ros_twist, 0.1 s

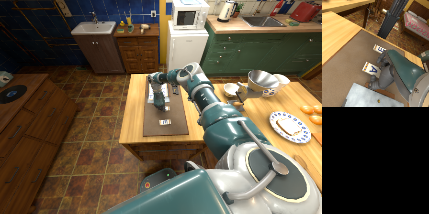R 516 -219 29, -9 -24 -97, -94 34 0, 27, tips 17 18 106, 16 76 108, 6 44 74, -10 41 66, -21 39 59. Base. Head -22 56. Camera 121 -30 682, 52 -21 -83, -38 -93 0

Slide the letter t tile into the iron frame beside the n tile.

twist: {linear: {x: -0.004, y: 0.000, z: -0.044}, angular: {x: 0.00, y: 0.00, z: 0.00}}
gripper: {position: 0.027}
thumb: {thumb_x: 0.000, thumb_y: 0.000, thumb_z: 0.000}
index: {index_x: 0.000, index_y: 0.000, index_z: 0.000}
middle: {middle_x: 0.000, middle_y: 0.000, middle_z: 0.000}
ring: {ring_x: 0.000, ring_y: 0.000, ring_z: 0.000}
little: {little_x: 0.000, little_y: 0.000, little_z: 0.000}
cmd_vel: {linear: {x: 0.000, y: 0.000}, angular: {z: 0.00}}
head: {pan: 0.00, tilt: 0.00}
